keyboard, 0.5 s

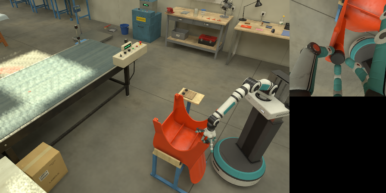R 532 1351 1094, 0 100 0, 93 0 36, 36, tips 0 -25 147, 113 -36 129, 16 21 146, -15 21 146, -113 -37 129. Base. Camera 1840, 0 62 78, 100 0 0

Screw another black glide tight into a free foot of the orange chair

> e11 x19 thumb 0 5 -1 middle -2 -3 -1 ring 2 -3 0
